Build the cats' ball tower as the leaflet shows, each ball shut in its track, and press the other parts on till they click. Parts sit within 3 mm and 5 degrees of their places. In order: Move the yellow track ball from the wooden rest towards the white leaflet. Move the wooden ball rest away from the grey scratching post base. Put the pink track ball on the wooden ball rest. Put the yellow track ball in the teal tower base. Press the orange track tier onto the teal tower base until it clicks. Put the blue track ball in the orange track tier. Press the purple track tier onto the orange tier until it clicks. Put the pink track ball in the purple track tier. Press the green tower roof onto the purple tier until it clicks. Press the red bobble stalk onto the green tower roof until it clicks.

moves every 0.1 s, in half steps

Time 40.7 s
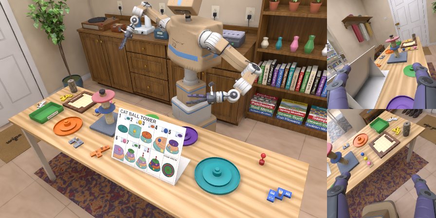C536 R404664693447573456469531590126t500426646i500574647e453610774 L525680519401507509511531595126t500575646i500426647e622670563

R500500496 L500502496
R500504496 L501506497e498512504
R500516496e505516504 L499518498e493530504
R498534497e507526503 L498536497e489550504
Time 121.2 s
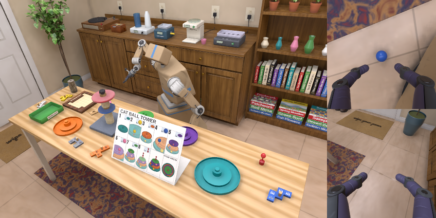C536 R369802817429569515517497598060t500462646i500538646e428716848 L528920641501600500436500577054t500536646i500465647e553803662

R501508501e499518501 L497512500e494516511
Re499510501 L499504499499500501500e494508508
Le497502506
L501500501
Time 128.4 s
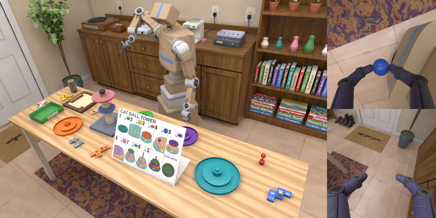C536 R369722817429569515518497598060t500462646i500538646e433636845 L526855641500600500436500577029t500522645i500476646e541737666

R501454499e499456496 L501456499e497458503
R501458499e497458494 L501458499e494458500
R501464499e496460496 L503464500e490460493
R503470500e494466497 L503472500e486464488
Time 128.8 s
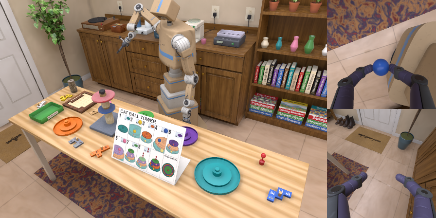C536 R368715817429569515518497598060t500462646i500538646e432627845 L526847641500600500436500577029t500522645i500476646e540728666

R503478500e497476497 L503480500e489476494
R503486500e499488499 L501488499e496488501
Re500494497
hold
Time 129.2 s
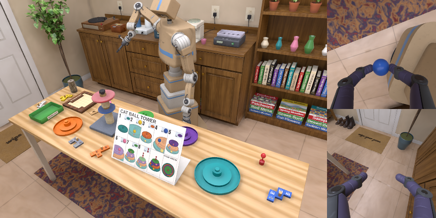C536 R368713817429569515518497598060t500462646i500538646e432624844 L527845641500600500436500577029t500522645i500476646e539725665

hold
hold
Re501510507
R503496497e504532521
Re506554533
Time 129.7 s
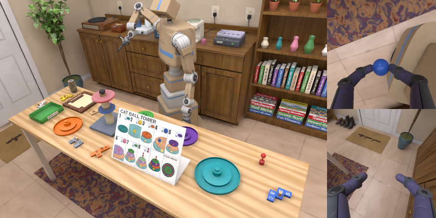C536 R368713817429569514517497598060t500462646i500538646e432627846 L527845641500600500436500577029t500522645i500476646e539725666

Re506560533
Re507556527
Re505550520
Re504546516
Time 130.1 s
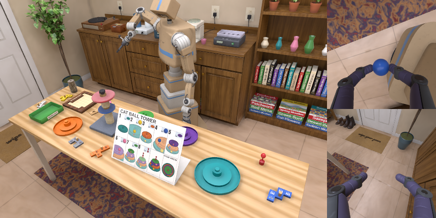C536 R368713817429569514517497598060t500462646i500538646e434638852 L527845641500600500436500577029t500522645i500476646e539725666

Re504542513
Re500536508
R503496500e498530507
Re503526506 L501498501
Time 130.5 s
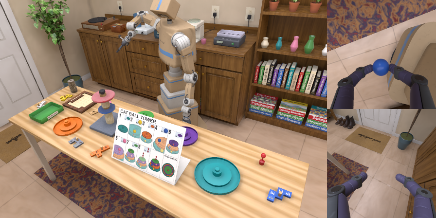C536 R368713817429569515518497598060t500462646i500538646e435646854 L527845641500600500436500577029t500522645i500476646e539725666

hold
R503496500
hold
hold
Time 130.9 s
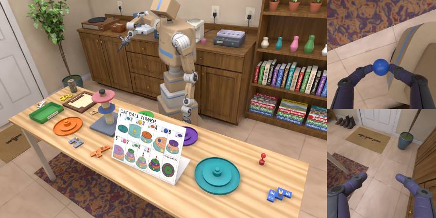C536 R369713817429569514517497598060t500462646i500538646e435648855 L527845641500600500436500577029t500522645i500476646e539725666

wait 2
R503496503501502499500
R501494510
R501494518501504501500
R502494526503506503500
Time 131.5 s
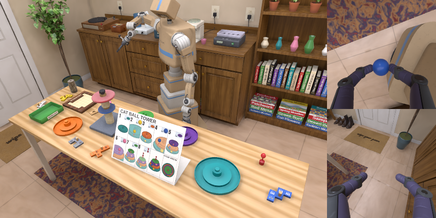C536 R368712820429569516519497598060t500462646i500538646e436648856 L527845641500600500436500577029t500522645i500476646e539725666

R504496533503508503500e517500509
R504496538501508501500e525500515
R505500543500510503500e528502517
R508504543499510501500e528506517
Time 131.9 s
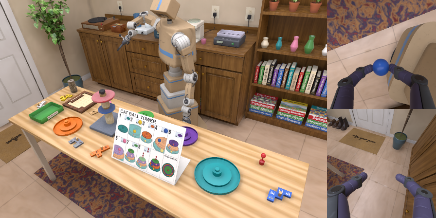C536 R369713827429568521525496597060t500462646i500538646e441648859 L527845641500600500436500577029t500522645i500476646e539725666

R509510541499512501500
R512516538497512500500
R515524530496510499500
R514530520493508498500
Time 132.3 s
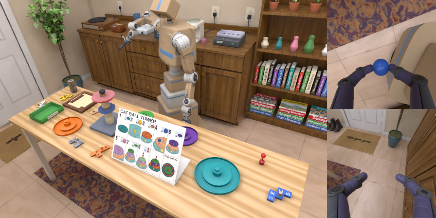C536 R371716835431568525532498595060t500462646i500538646e447653862 L527845641500600500436500577029t500522645i500476646e539725666

R513538507492506497500e522528509
R512544489487504496500e518550505
R508546470486500497500e514564500
R502554445485494495500
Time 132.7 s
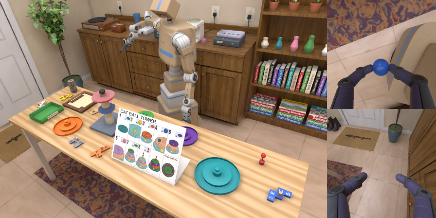C536 R372725835434572521535505593060t500462646i500538646e451662863 L527845641500600500436500577029t500522645i500476646e539725666

R498552429485490495500e492566483
R492542411486486497500e479560476
R489536397487482498500e471550473
R485526387489478500500e464542465
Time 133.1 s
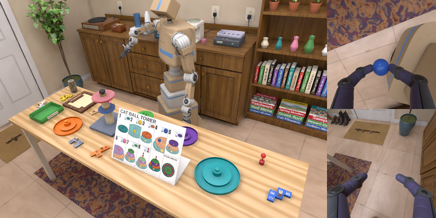C536 R371736817434575508527513595060t500462646i500538646e447675858 L527845641500600500436500577029t500522645i500476646e539725666

R484516379490474501500e458534462
R484506374493472504500e453524460
R484496374496470507500e448516455
R485486381500470508500e448506455
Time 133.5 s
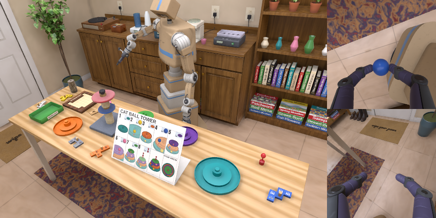C536 R367739792433574492508518598060t500462646i500538646e437681849 L527845641500600500436500577029t500522645i500476646e539725666

R488480387503470509500e446498452
R488474398504470510500e451490455
R490474409505472511500e456484457 Lt500473488i500543476
R493472421507474513500e460480461
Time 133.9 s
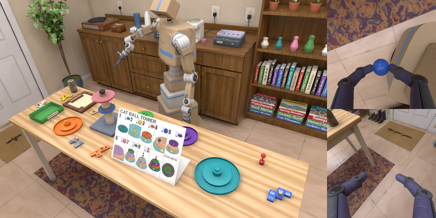C536 R363735770431569481486514598060t500462646i500538646e426680839 L527845641500600500436500577029t500522645i500476646e539725666

R493470432510478513500e462478464
R493472443510480513500e468476467
R494474453508482511500e474474473
R495478463508486509500e476480478
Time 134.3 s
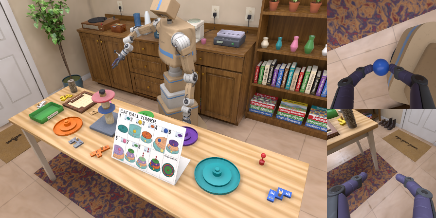C536 R361730757428565475471505596060t500462646i500538646e419675832 L527845641500600500436500577029t500522645i500477646e539725666

R496480473507490507500e482482478
R497486483506492506500e489488486
R500490492e494492494
hold
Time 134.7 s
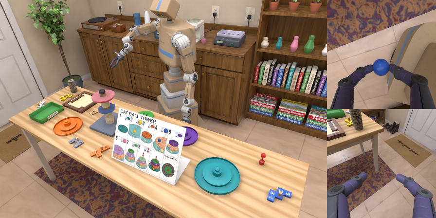C536 R360727753427563473466500594060t500462646i500538646e416672829 L527845641500600500436500577029t500522645i500477646e539725666

hold
hold
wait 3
R503496503
hold
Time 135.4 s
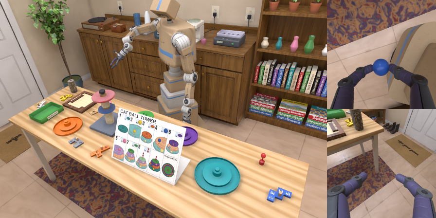C536 R361727753427563473466500594060t500462646i500538646e416672829 L527845641500600500436500577029t500522645i500477646e539725666

R503496503
hold
hold
L499496499
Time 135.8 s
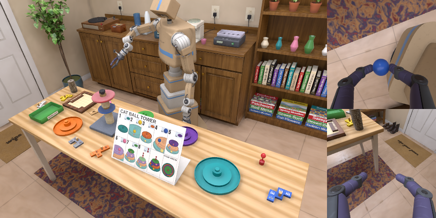C536 R361727753427563473466500594060t500462646i500538646e417672830 L527845641500600500436500577029t500522645i500477646e539725666

L484486498499502501500
L465474498497504506500
L438458499493506510500
L421446496491506511500
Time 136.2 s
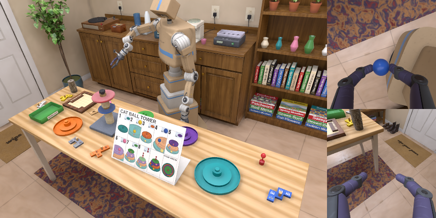C536 R361727753427563473466500594060t500462646i500538646e417672830 L520840640496600498438499579029t500522645i500477646e541724671

L408438494491506514500
L405436494491508514500
L407438496490508515500
L404436495490508515500
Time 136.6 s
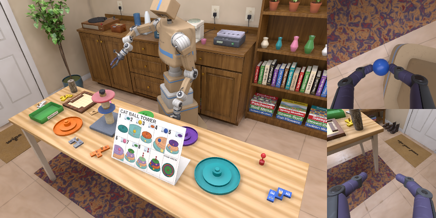C536 R361727753427563473466500594060t500462646i500538646e417672830 L502829639488599493442499582029t500522645i500477646e541723680

L405436494491508514500e500500506
L405434494491508514500e501502496
L411436494491508514500
L412432496491508514500
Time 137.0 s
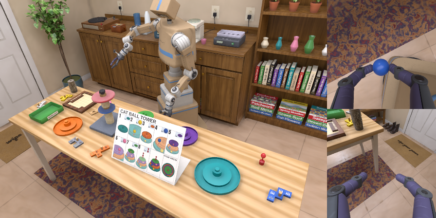C536 R361727753427563473466500594060t500462646i500538646e417672830 L480814638477596487447499585029t500522645i500477646e540723681

L412428496491508514500
L415424496490508515500
L422420497490506515500
L426416499490508515500
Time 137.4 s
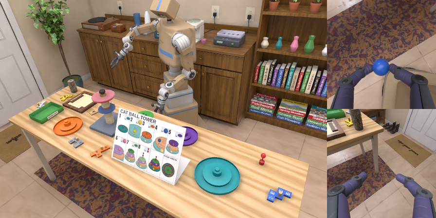C536 R361727753427563473466500594060t500462646i500538646e417672830 L462799637466592482452500588029t500522645i500477646e536723682

L429410499491508514500e488506487
L434408497493506515500e486506480
L441404499494504514500
L446400499494504514500
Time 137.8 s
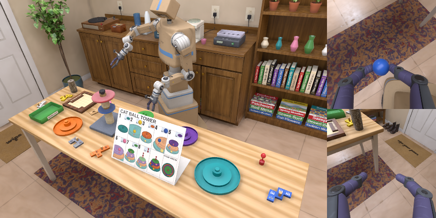C536 R361727753427563473466500594060t500462646i500538646e417672830 L450783637457588479456500590029t500522645i500477646e534724679

L452398502493504515500
L456396501493504515500
L465410501494504511500
L472428502497504508500e457502380
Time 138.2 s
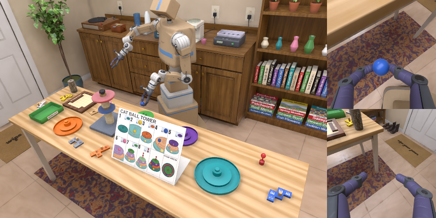C536 R361727754427563473466500594060t500462646i500538646e417672830 L439760638447581476459500591029t500522645i500477646e530726667

L473434504497504508500e442484333
L477436500497502508500e423448294
L482434487496502507500
L486428477496502507500e446412349
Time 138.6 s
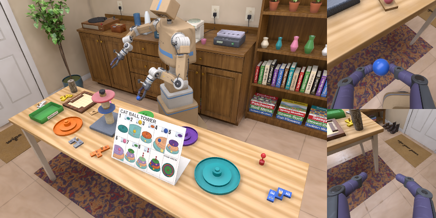C536 R361727753427563473466500594060t500462646i500538646e417672830 L433746638441577475461500592029t500522645i500477646e516717629

L489420469496498507500e479430403
L491408456496492510500e493442432
L497408436494488511500e499454450
L503420422494486511500e508474470
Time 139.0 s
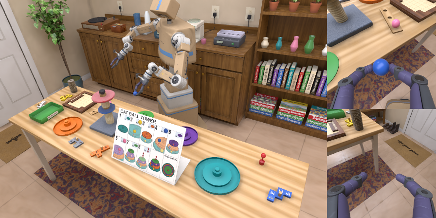C536 R361727753427563473466500594060t500462646i500538646e417672830 L431730628437572469457501590029t500522645i500477646e514703612

L509430414494484511500e517494489
L512434408494484511500e520506503
L511444420496486510500e515514513
L508458439496488507500e507518516
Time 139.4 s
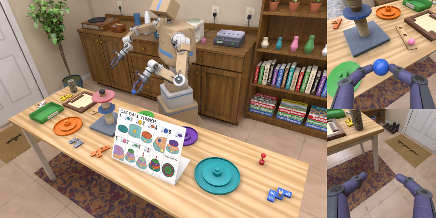C536 R361726753427563473466500594060t500462646i500538646e417672830 L432717610436566461448500586029t500522645i500477646e518703612

L505474462496492504500e503512511
Le500506506
hold
L503498500
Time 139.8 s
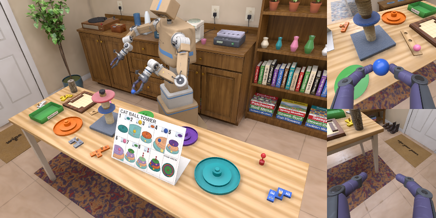C536 R361727753427563473466500594060t500462646i500538646e417672830 L433714605436565458445500584029t500522645i500477646e519705613

hold
B500502500
B500506502
B500512505
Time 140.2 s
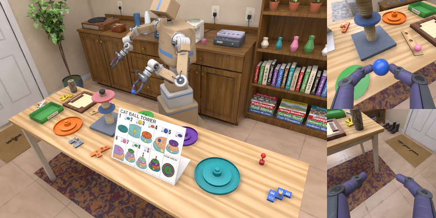C536 R361727753427563473466500594060t500462646i500538646e417672829 L433714605436564458445500584029t500522645i500477646e520705612

B500518509
B500524512
B501531514
B501537517
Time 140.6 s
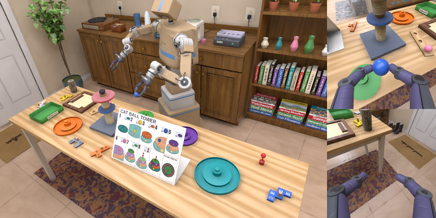C536 R363727739428563471463500593060t500462646i500538646e417672817 L440713593437564456442500582029t500522645i500477646e526705603

B501542520
B501547522
B501553524
B501557527
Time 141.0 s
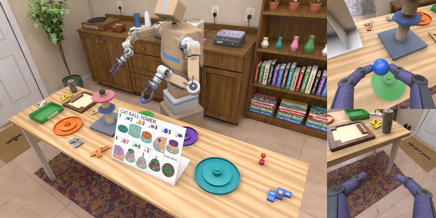C536 R369727712430563466457500590060t500462646i500538646e418672793 L455713571440564452438500578029t500522645i500477646e541705586

B501561529
B501564530
B501568531
B500570532
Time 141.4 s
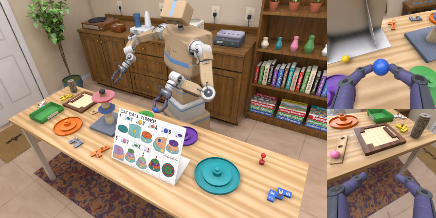C536 R381727674433563460449500586060t500462646i500538646e422672760 L478714542445564447431500572029t500522645i500477646e562705565

B500573534
B500574535
B501576535
B502578535
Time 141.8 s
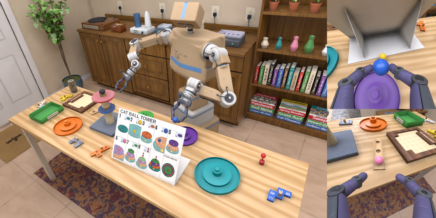C536 R398726635437562453441501581060t500462646i500538646e431672721 L509712513450564441424501565029t500522645i500477646e590705542

B502577535
B501578536
B501575535
B500574535
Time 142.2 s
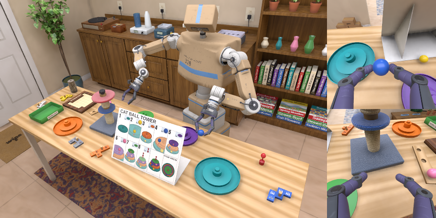C536 R420726592442562447433500574060t500462646i500538646e443673681 L543713483456564437418500557029t500522645i500477646e619706522

L502504488 B500573534
L501506487 B500572534
L504508486500498500500 B500569533
L502506487 B500565531
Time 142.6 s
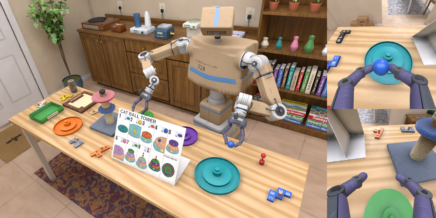C536 R444726556448563442426500567060t500462646i500538646e458673647 L577713459463564433412500548029t500522645i500477646e649706506

B500561528
B501558527
B502553526
L487504495 B502547523
